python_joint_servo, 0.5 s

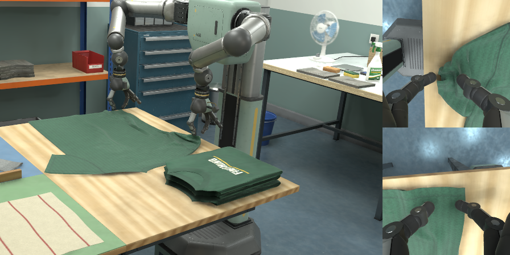R joints 90 64 -120 122 -64 -15 -36, 372 -322 34, -2 0 -100, -100 0 2, 30, tips 0 -27 145, 23 100 132, 0 21 146, -23 102 129. L joints 90 37 -123 139 -67 -24 7, 287 174 52, 0 0 -100, 100 1 0, 29, tips 0 25 145, 23 -102 129, 0 -22 147, -23 -103 129. Torso joints 773. Base. Camera 1603 1670 733, -61 -72 -32, -78 63 8
right.servo_j([1.574, 1.120, -2.102, 2.124, -1.122, -0.254, -0.631])
right.gripper.move(0.030)
right.move_thumb(0.000, -0.027, 0.145)
right.move_index(0.023, 0.100, 0.132)
right.move_middle(0.000, 0.021, 0.146)
right.move_ring(-0.023, 0.102, 0.129)
left.servo_j([1.565, 0.652, -2.141, 2.423, -1.173, -0.425, 0.124])
left.gripper.move(0.029)
left.move_thumb(0.000, 0.025, 0.145)
left.move_index(0.023, -0.102, 0.129)
left.move_middle(0.000, -0.022, 0.147)
left.move_ring(-0.023, -0.103, 0.129)
torso.move(0.773)
base.move(0.000, 0.000, 0.000)

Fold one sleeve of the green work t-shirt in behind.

right.servo_j([1.571, 1.134, -2.105, 2.135, -1.122, -0.262, -0.635])
right.gripper.move(0.020)
right.move_thumb(0.000, -0.024, 0.145)
right.move_index(0.023, 0.102, 0.129)
right.move_ring(-0.023, 0.102, 0.128)
left.servo_j([1.552, 0.658, -2.148, 2.418, -1.165, -0.442, 0.111])
left.move_thumb(0.000, 0.025, 0.144)
left.move_index(0.023, -0.103, 0.129)
left.move_middle(0.000, -0.023, 0.147)
